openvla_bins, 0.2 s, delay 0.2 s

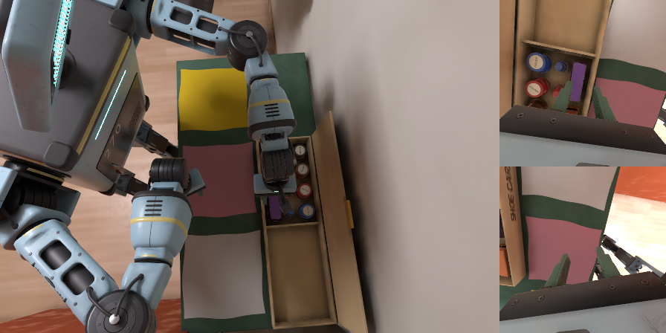R -172 87 891, 3 35 94, -89 43 -13, 50. L 69 99 921, 2 51 86, -100 4 -1, 38. Base. Camera 1039, 0 -27 -96

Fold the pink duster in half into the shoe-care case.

128 128 128 128 128 128 116 128 128 128 128 128 128 88 128 127 124
